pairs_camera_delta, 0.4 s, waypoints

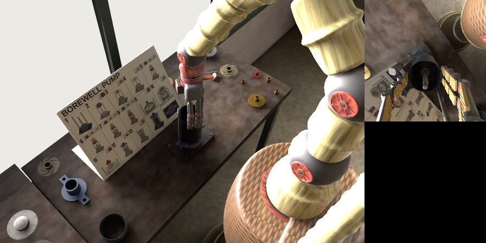R 29 -27 1117, 0 59 81, 21 79 -58, 84. Base. Camera 1060, -1 -59 -81

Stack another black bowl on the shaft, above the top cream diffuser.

position x=+0 y=+1 z=+0 rotation rx=-0.1 ry=+0.4 rz=+0.4 grip=+10 | base forward=+0 left=+1 turn_left=+0.0
